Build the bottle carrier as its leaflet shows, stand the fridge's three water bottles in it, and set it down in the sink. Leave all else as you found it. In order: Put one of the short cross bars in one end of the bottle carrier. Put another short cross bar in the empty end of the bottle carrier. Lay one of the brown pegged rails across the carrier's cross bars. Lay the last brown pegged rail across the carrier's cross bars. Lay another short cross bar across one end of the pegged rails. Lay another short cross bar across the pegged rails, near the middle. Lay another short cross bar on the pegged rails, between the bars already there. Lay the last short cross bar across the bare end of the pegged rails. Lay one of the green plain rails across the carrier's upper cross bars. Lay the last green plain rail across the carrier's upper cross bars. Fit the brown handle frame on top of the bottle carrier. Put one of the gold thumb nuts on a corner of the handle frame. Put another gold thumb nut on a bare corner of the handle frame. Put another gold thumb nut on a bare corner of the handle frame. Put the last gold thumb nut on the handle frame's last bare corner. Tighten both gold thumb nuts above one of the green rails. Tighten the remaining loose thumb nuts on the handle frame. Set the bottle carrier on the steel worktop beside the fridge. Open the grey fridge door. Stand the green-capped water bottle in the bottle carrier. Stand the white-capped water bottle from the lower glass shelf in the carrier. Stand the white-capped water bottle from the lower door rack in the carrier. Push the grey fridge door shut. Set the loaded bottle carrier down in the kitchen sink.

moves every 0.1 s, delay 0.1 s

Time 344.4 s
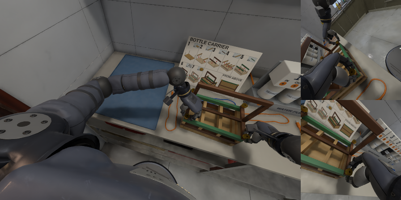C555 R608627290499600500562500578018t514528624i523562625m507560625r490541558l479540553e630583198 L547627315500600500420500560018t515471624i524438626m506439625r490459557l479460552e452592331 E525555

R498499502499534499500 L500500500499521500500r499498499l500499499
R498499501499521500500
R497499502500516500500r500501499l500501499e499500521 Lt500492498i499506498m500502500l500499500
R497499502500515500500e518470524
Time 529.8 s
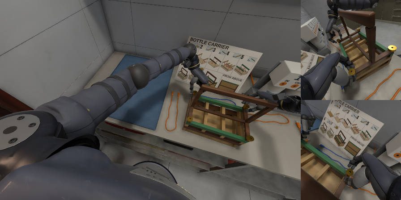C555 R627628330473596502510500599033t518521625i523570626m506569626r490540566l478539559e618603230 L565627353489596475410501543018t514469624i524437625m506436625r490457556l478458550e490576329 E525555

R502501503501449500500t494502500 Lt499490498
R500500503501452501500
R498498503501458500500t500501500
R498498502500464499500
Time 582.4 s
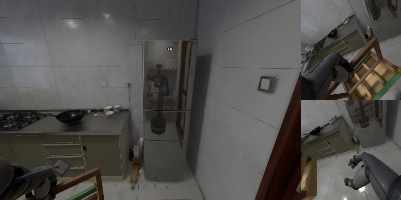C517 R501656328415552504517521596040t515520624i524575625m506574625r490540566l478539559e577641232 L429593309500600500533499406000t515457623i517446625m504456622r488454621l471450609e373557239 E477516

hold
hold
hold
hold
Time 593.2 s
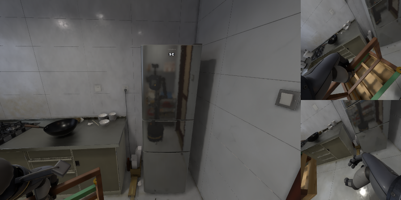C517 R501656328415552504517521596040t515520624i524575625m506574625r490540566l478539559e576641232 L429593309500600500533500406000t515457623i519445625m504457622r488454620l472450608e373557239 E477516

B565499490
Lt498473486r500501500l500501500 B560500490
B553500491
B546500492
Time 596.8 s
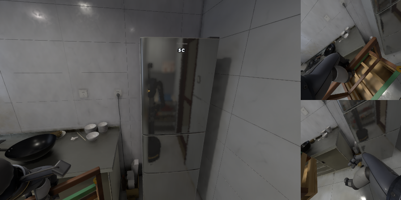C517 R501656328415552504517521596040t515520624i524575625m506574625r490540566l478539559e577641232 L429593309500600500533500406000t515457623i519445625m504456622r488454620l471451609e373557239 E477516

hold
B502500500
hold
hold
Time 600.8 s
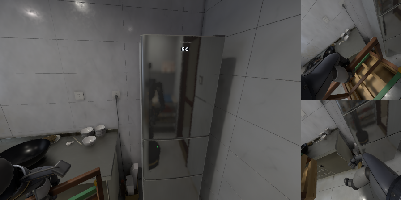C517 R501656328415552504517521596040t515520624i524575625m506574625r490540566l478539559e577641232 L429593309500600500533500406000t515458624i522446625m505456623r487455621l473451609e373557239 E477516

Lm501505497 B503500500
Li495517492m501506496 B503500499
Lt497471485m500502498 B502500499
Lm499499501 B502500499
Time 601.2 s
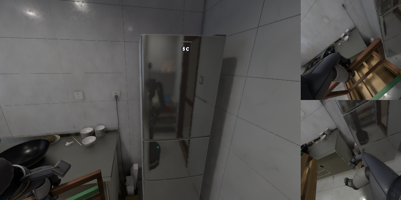C517 R501656328415552504517521596040t515520624i524575625m506574625r490540566l478539559e577641232 L429593309500600500533500406000t516459624i525447624m506456622r487454621l473449609e373557239 E477516

Li494516492m500502499 B502500500
hold
B501500500
Li499514494m500504498r501502498
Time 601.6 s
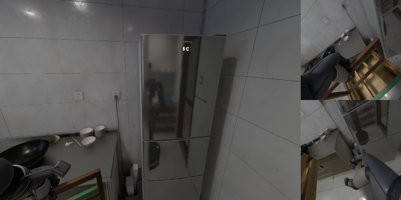C517 R501656328415552504517521596040t515520624i524575625m506574625r490540566l478539559e577641232 L430593309500600500533500406000t515458624i520447624m505456623r487454621l472450609e373557239 E477516

hold
Lm500504497l500501500 B505500499
B515500497
B529500495
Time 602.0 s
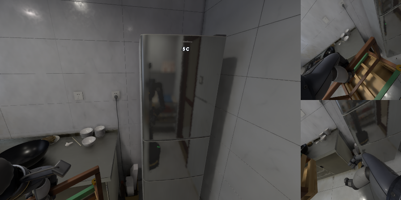C517 R501656328415552504517521596040t515520624i524575625m506574625r490540566l478539559e576641233 L429593309500600500533500406000t515458624i518446624m505456623r488455620l473453608e372557239 E477516

B542500493
B553499491
B559499489
Lt499473486i502518492r501502499l504503498 B561499489
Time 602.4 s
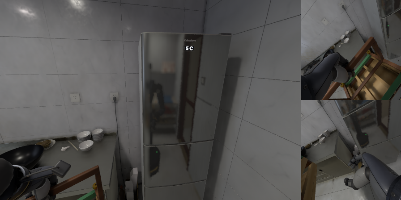C517 R501656328415552504518521596040t515520624i524575625m506574625r490540566l478539559e576641233 L429593309500600500533500406000t515457623i518445625m505455622r488455620l473453608e372557240 E477516

Li502517493m500505497l503503499 B560499491
B555499491
Lr500501500l501501499 B546500493
B534500495
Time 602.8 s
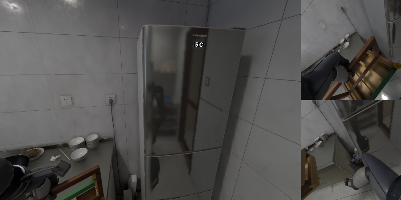C517 R501656328415552504517521596040t515520624i524575625m506574625r490540566l478539559e577641232 L429593309500600500533500406000t517458624i521446625m506456622r489455620l474453608e373557238 E477516

B521500496
B507500496
B500500492
B499500483
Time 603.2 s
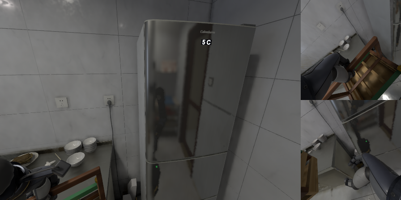C517 R501656327415552504517521596040t515520624i524575625m506574625r490540566l478539559e577641231 L430594309500600499533499406000t517458624i521446625m506456622r488454621l474451608e373557237 E477516

Lr500502499l500502499 B501500471
L501496504 B502500460
R501501502 L502496504 B503500451
B503500443
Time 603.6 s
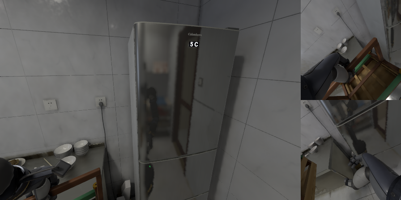C517 R501656328415552504518521596040t515520624i524575625m506574625r490540566l478539559e577641233 L429593309500600499533499406000t517458624i522446625m506456622r488455620l474452608e373557239 E477516

R503499498 B503500436
B503500429
L502494498 B503500425
Ll500502499 B503500421
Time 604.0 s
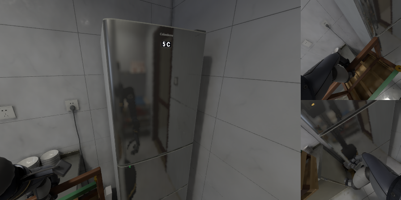C517 R501656328415552504517521596040t515520624i524575625m506574625r490540566l478539559e577641232 L430593310500600500533500406000t517458624i522446625m506456622r488455621l473451608e373557239 E477516

L502495500 B503500419
B503500418
R502499499 B503500419
L501494498 B504500421
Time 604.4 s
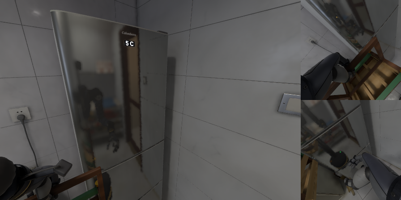C517 R501656328415552504517521596040t515520624i524575625m506574625r490540566l478539559e577641232 L430594310500600499533499406000t517458624i522446625m506455622r488455621l472451608e373557239 E477516

B504500425
B503500430
B502500437
R501499498 Lt496472486m499506497l501502500 B502500444
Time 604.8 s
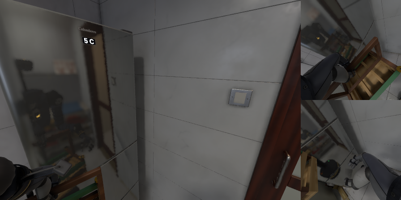C517 R502656328415552504517521596040t515520624i524575625m506574625r490540566l478539559e577641232 L430593310500600500533500406000t517458624i522446625m506456622r488455621l472451608e373557239 E477516

B502500452
R500499498 B502500462
L499495498 B502500472
R499499499 B501500483
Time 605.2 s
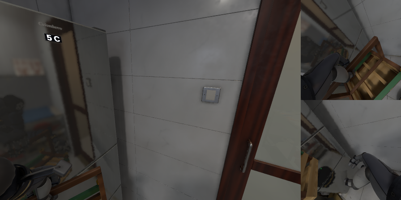C517 R501656328415552504517521596040t515520624i524575625m506574625r490540566l478539559e577641232 L430593310500600500533500406000t517458624i522447625m507456623r488454621l472451609e372557239 E477516

R499499499 Li498515493l502504499 B500500492
L500494497
R500499498
Lt496471485m499506496
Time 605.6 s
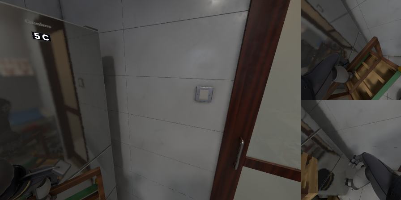C517 R501656328415552504517521596040t515520624i524575625m506574625r490540566l478539559e577641232 L429593309500600500533500406000t517458624i520447624m507456622r488455621l472452609e373557239 E477516

hold
hold
hold
hold
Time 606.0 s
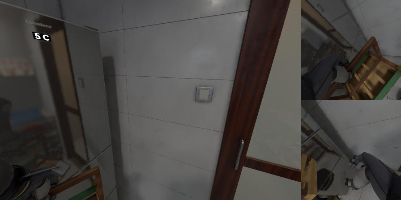C517 R501656328415552504517521596040t515520624i524575625m506574625r490540566l478539559e576641232 L429593309500600499533499406000t515458624i519446624m504457622r488455621l472453609e373557239 E477516

hold
hold
Li500517493m502506496r500501500l501501499
hold
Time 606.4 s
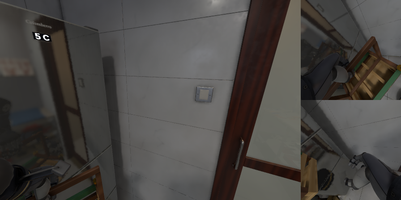C517 R501656328415552504517521596040t515520624i524575625m506574625r490540566l478539559e576641232 L429593309500600500533500406000t515458624i519446624m504457622r488455621l472453609e373557239 E477516

E505501
E522506
E549513
E580521
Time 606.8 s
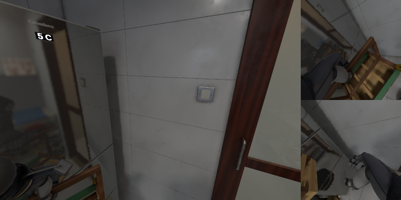C517 R503656328415552506520521596040t515520624i524575625m506574625r490540566l478539559e577641231 L431593311500600500531500405000t515457623i516445625m504457622r488455621l471453608e373557242 E479517

E610529
Li503518492r500500499l500501500 E635535
E653540
E663543
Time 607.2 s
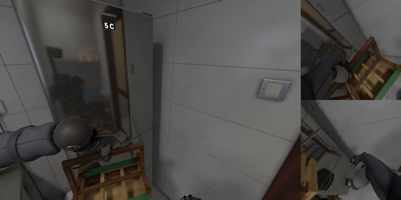C523 R543653319424552539556521580040t515520624i524575625m506574625r490540566l478539559e572639201 L471591332500600500491500400000t515457623i519445625m504457622r488455621l471453608e389555292 E502523

Li498514494l501502499 E663543
Li497511495r501502499l502505498 E655541
E638536
Li497513494 E613530
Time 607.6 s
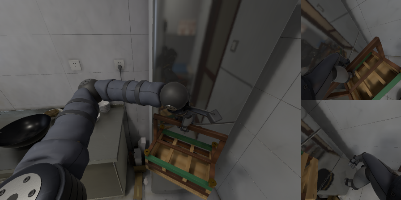C534 R593649273466552579594521526040t515520624i524575625m506574625r490540566l478539559e540635163 L545587329500600500430500429000t516458624i522447624m504457622r487454621l471450609e457551350 E541533

E582521
Li499516493r500501500 E549513
hold
hold
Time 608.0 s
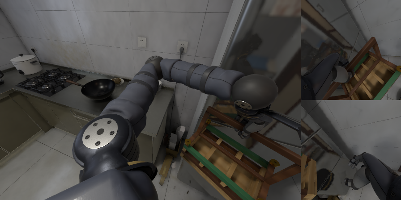C540 R604647234501552585597521486040t515520624i524575625m506574625r490540566l478539559e511632155 L582584305500600500407500463000t515457623i519445625m504457622r488455621l471452609e510548359 E565539

hold
hold
Lt498473485
Li500517493m501506496
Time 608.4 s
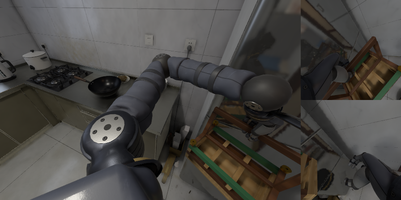C540 R604646231503552585596521483040t515520624i524575625m506574625r490540566l478539559e509632155 L585584302500600500406500466000t515457623i520445625m504457622r488454621l471452609e514548359 E567540

Lt497474486
hold
Lt495472486i496514494m499505497l503503498
Li496511495m499504497
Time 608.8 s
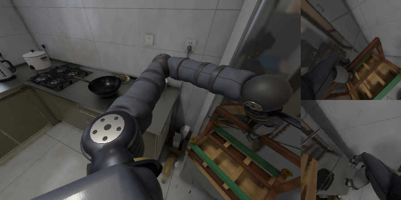C540 R604646231503552585596521483040t515520624i524575625m506574625r490540566l478539559e509632155 L585584302500600500406500466000t517459624i524448624m506457622r488454621l472451609e514548358 E567540

hold
Li499514494m498504497l503504498
hold
Lm500506497
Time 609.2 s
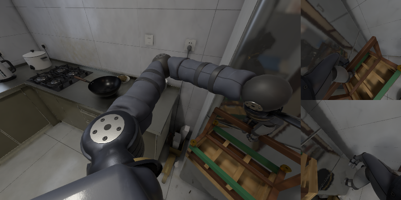C540 R604646231503552585596521483040t515520624i524575625m506574625r490540566l478539559e509632155 L585584302500600500406500466000t517457623i521445625m505456622r488455621l472452608e514548358 E567540

Lm502506496
hold
hold
hold
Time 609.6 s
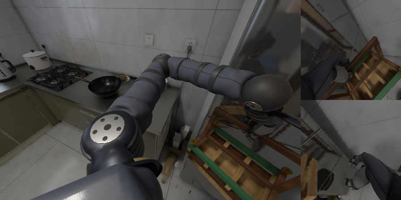C540 R604646231503552585596521483040t515520624i524575625m506574625r490540566l478539559e509632155 L585584302500600500406500466000t516457624i522446625m504457621r488454621l472452608e514548358 E567540

hold
hold
hold
hold
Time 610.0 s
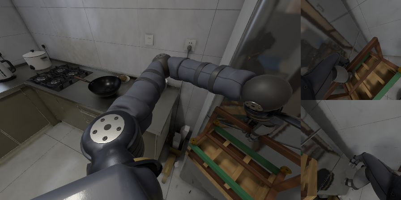C540 R604646231503552585596521483040t515520624i524575625m506574625r490540566l478539559e509632154 L585584302500600500406500466000t516458624i522446625m504457621r488454621l472452608e514548358 E567540

hold
hold
hold
hold
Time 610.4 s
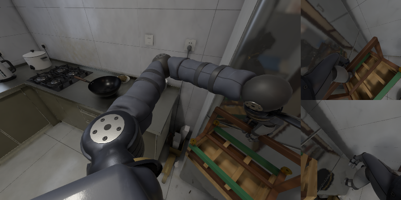C540 R604646231503552585596521483040t515520624i524575625m506574625r490540566l478539559e509632155 L585584302500600500406500466000t516457624i522446625m504457621r488454621l472452608e514548358 E567540

hold
hold
hold
hold
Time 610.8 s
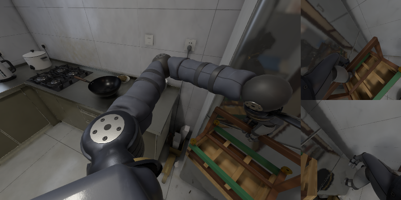C540 R604646231503552585596521483040t515520624i524575625m506574625r490540566l478539559e509632155 L585584302500600500406500466000t516458624i522446625m504457621r488454621l472452608e514548358 E567540

hold
hold
hold
L495495498
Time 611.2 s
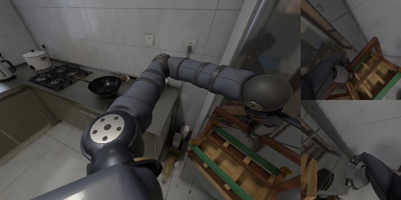C540 R604646231503552585596521483040t515520624i524575625m506574625r490540566l478539559e509632155 L585584302500600500406500466000t516458624i522446625m504457621r488454621l472452608e514548358 E567540

L491495496
L486494493t495472485i497516493
L482494491
L480495491
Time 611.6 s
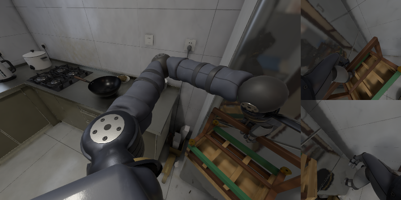C540 R604646231503552585596521483040t515520624i524575625m506574625r490540566l478539559e509632154 L582584301500600500406500466000t515457623i520446624m504457621r488454621l472452608e513548359 E567540

L480495491t497473486l503503499
L484495493t496473486m501506497r501502499l500501500
L489495495
L495495497i503517493m501505498l499500500
